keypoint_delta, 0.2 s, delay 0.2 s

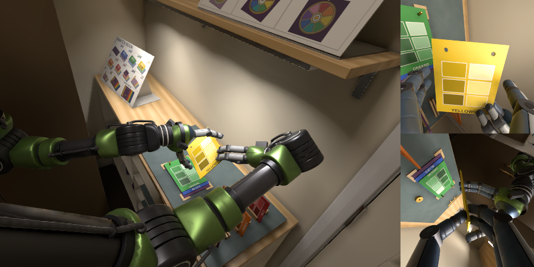R 115 436 464, -79 44 43, -60 -71 -38, 0, tips 0 -7 144, 12 7 146, -12 7 146. L 60 460 509, 68 66 32, 63 -75 20, 126, tips 0 73 145, 12 -71 146, -12 -71 147. Camera 1527, 7 61 79, 99 -11 0

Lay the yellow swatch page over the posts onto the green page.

R499500500500499500500499500t500521488i500482490m500482491 L500502501498502498504496500t500495500i500505500m500504500
